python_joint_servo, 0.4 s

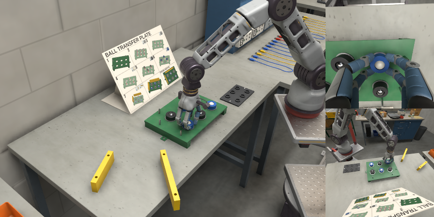R joints -20 35 97 0 49 -33, 845 202 57, 0 0 -100, 60 80 0, 22, tips 20 -18 145, 18 20 145, -18 19 145, -18 -19 145. Torso joints 362. Base. Camera 925 1269 892, 2 -81 -58, -100 -3 1
arm.servo_j([-0.353, 0.607, 1.687, 0.002, 0.847, -0.574])
arm.gripper.move(0.022)
arm.move_thumb(0.020, -0.018, 0.145)
arm.move_index(0.018, 0.020, 0.145)
arm.move_middle(-0.018, 0.019, 0.145)
arm.move_ring(-0.018, -0.019, 0.145)
torso.move(0.362)
base.move(0.000, 0.000, 0.000)

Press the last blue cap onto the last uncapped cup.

arm.servo_j([-0.354, 0.611, 1.683, 0.001, 0.853, -0.572])
arm.gripper.move(0.027)
arm.move_thumb(0.020, -0.022, 0.145)
arm.move_index(0.018, 0.023, 0.145)
arm.move_middle(-0.018, 0.023, 0.145)
arm.move_ring(-0.018, -0.023, 0.145)
